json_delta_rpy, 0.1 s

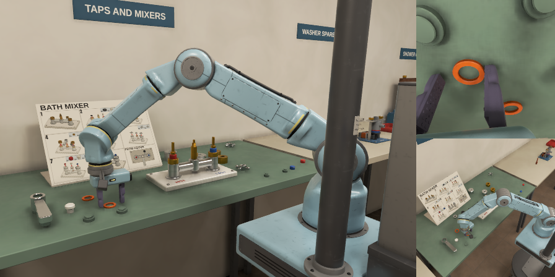R 504 441 16, 0 0 -100, 3 100 0, 50. Base. Camera -388 697 397, 80 -56 -21, -57 -82 1

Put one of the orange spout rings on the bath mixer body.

{}
